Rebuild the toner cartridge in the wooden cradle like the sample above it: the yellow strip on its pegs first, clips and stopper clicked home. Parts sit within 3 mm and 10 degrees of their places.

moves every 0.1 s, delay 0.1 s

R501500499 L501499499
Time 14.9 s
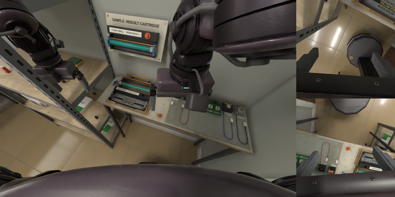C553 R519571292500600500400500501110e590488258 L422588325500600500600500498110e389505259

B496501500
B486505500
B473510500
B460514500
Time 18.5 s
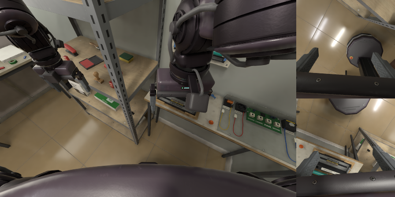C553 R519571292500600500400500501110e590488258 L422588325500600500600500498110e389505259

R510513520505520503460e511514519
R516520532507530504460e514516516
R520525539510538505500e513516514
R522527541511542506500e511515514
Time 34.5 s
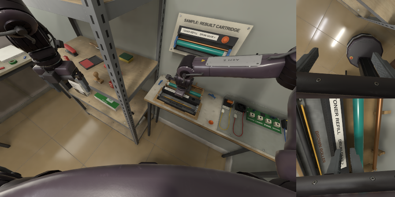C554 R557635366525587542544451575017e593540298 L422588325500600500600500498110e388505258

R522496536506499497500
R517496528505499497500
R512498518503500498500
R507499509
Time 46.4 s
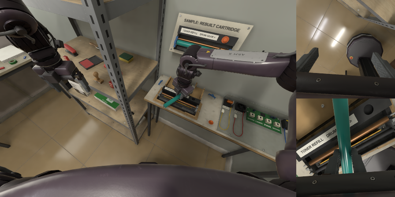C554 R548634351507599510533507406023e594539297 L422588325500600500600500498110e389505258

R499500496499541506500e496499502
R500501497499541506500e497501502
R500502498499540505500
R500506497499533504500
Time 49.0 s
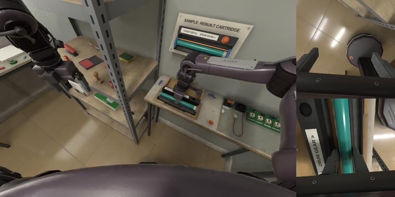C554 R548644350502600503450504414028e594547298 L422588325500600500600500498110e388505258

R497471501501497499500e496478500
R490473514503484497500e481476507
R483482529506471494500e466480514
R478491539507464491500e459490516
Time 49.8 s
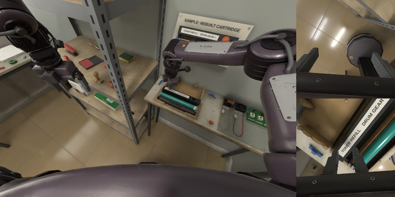C554 R533634376512596523533518408028e568537306 L422588324500600500600500498110e389505258

R477508541506462485500e452519506
R479507536505467487500e461523503
R485507528505474490500e471525502
R493504515503485494500e483516500
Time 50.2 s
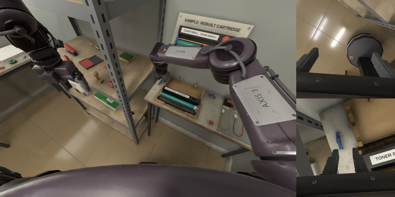C554 R524637393515591537577513437028e552546308 L423588324500600500600500498110e389505258

R500502503e494509500
hold
hold
hold
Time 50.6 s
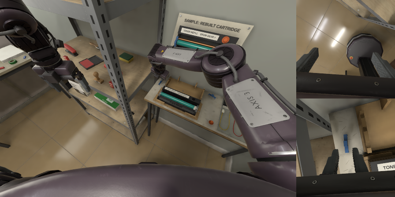C554 R523638394515591539579512440028e551547308 L423588324500600500600500498110e389505258

hold
R502509502500499500500
R504517506
R504520508501499500500
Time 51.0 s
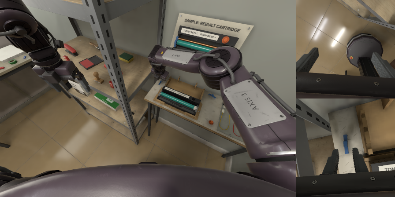C554 R524643396515591539580512441028e549551308 L423588324500600500600500498110e389505258

R505518507
R504514504
R503508502
R502503500
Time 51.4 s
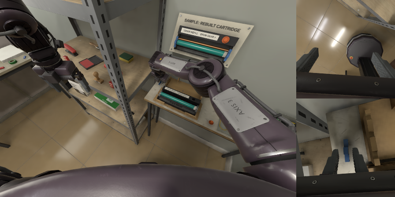C554 R525648399515591540580512442028e544558307 L423588324500600500600500498110e389505258

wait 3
R502499497
R502499497500500500472
hold
hold
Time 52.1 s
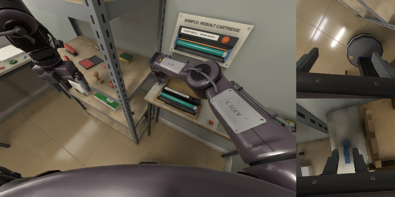C554 R525649399515591540580512442028e544558307 L423588324500600500600500498110e389505258

hold
hold
hold
R501496497
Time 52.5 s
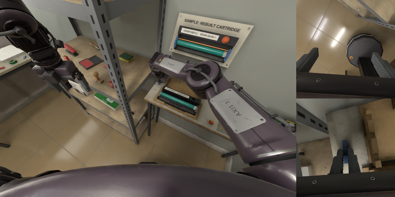C554 R525649399515591540580512442009e544558307 L423588324500600500600500498110e389505258

R500484496
R499471493
R495468483
R490473473e518478502
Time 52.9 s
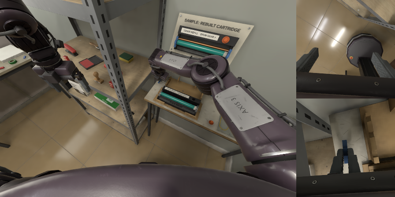C554 R524640397515590540580512442009e550549308 L423588324500600499600500498110e389505258

R490479465499499499500
R493485459498498497500
R499491453496496496500
R505498451495494495500
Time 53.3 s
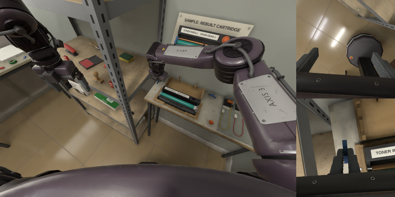C554 R519632381517591539582509444009e560540308 L423588324500600500600500498110e389505258

R506504460496495495500
R505509471497497496500
R503508483498498497500
R502504491
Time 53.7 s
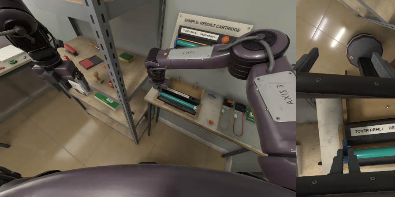C553 R521634366520591535586500449009e564538307 L422588325500600500600500498110e389505258

R501501495
hold
hold
hold
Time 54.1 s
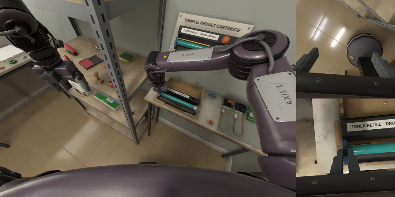C554 R521635365521591535586500449009e564538307 L423588324500600500600500498110e389505258

hold
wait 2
R502499499
hold
hold
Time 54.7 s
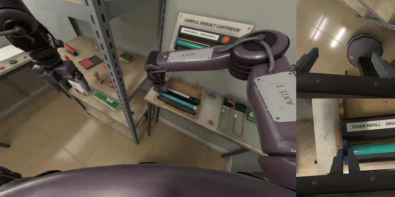C554 R522635365521591535586500449009e564538307 L423588324500600500600500498110e389505258

hold
R500501500
R499504500
R500507500
R501508499
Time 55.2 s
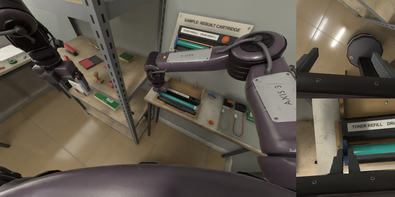C554 R521637365521591535586500449009e564539308 L423588324500600500600500498110e389505258

R501507498
R501505499
R501506500
R501507500
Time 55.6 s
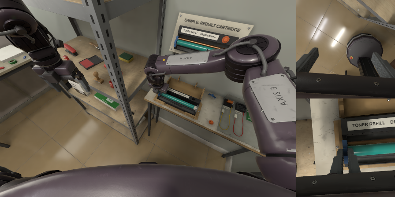C553 R521639365521591535586500449009e563541308 L423588324500600500600500498110e389505258

R502509500
R502511501e495504501
hold
hold
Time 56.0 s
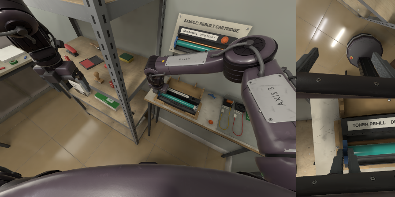C553 R521640367521591536586500449009e562541310 L423588325500600500600500498110e389505260

hold
hold
R502506500
R502501499
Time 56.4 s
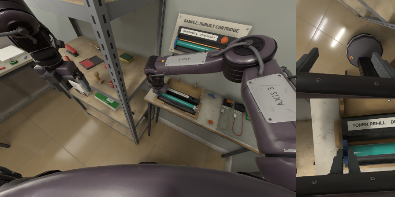C553 R521640367521591536586500450009e562541309 L423588325500600500600500498110e389505260

R501499499
R501497498
R501496498
hold
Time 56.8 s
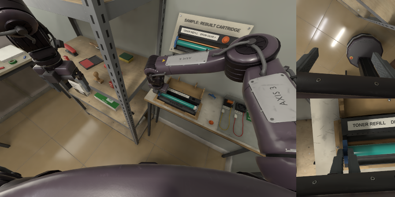C554 R521639365521591535586500450009e563540307 L423588324500600499600500498110e389505258

hold
hold
R501498499500500500511
hold
hold
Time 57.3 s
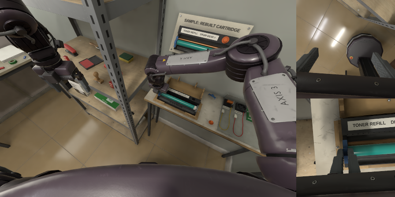C554 R521639365520591535586500450009e563540308 L422588324500600500600500498110e389505258

hold
hold
R501500498
R502498497
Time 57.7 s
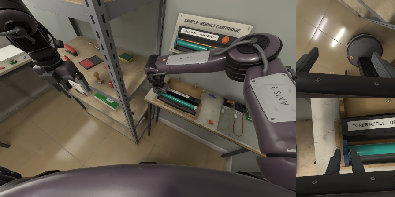C553 R521639365520591535586500450020e563540308 L423588324500600500600500498110e389505258

R507488493500497500500
R515479488501492500500
R531484488502486499500
R545493489502482499500
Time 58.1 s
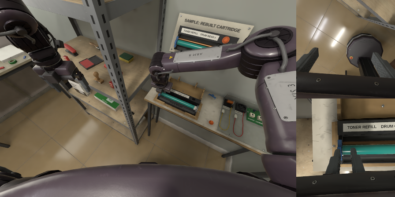C554 R528633362517591539592500460020e575534305 L423588324500600500600500498110e389505258

R551499490502480499500
R550500491503480499500e561501470
R549500492503480499500e562513464
R549500492503480498500e559520458
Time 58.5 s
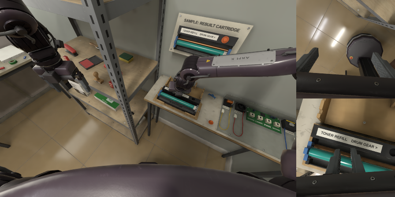C554 R550632358505589546599499490020e602535291 L422588325500600499600500498110e388505258

R550500493503480498500e554522451
R550502495503480499500e545522449
R551503497503481499500e535520451
R551504499504481499500e525518458
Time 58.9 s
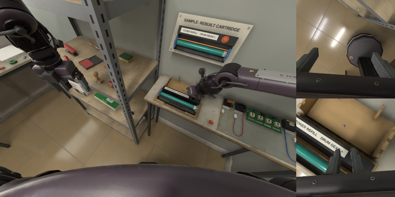C553 R574633356491586550597497523020e622544269 L422588325500600500600500498110e388505259

R550505501504481499500e518518464
R549505502504482499500e512513471
R549506502505482498500e507508480
R549506503505482498500e504503488
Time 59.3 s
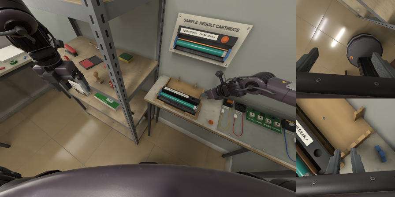C553 R594636357480583551589493546020e628550254 L422588325500600500600500498110e388505259

R548506502504483499500
R545504502504484499500
R536503501503487499500
R525502500502491499500
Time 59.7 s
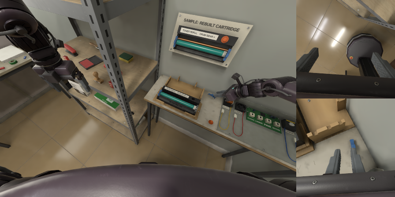C553 R615639358468581550574489566020e628550253 L422588325500600500600500498110e388505259

R512500500502495500500
hold
hold
hold
